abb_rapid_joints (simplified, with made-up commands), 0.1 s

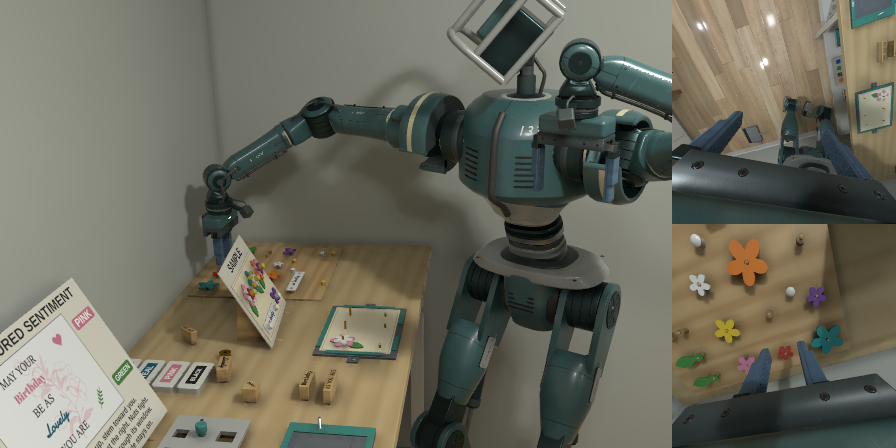R joints 38 93 -67 66 -75 64 -143, 283 -694 68, 0 -1 -100, 92 40 -1, 37. L joints 124 60 -84 119 -56 111 -113, 319 239 408, 0 0 -100, 0 -100 0, 110. Torso joints 403. Base. Camera 1506 762 790, -71 -62 -33, -65 76 -4
T_ROB_R: MoveAbsJ [37.5,93.0,-67.2,66.0,-75.1,64.3,-143.3], v10, fine, tool0;
T_ROB_R: g_MoveTo 37.1;
T_ROB_L: MoveAbsJ [124.2,59.5,-84.3,118.6,-56.1,111.0,-113.4], v10, fine, tool0;
T_ROB_L: g_MoveTo 110.0;
Set_torso [402.9];
Set_base [0.0,0.0,0.0];

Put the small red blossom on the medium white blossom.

T_ROB_R: MoveAbsJ [37.7,88.4,-66.5,56.8,-75.1,64.9,-155.0], v400, fine, tool0;
Set_base [0.0,0.2,0.0];
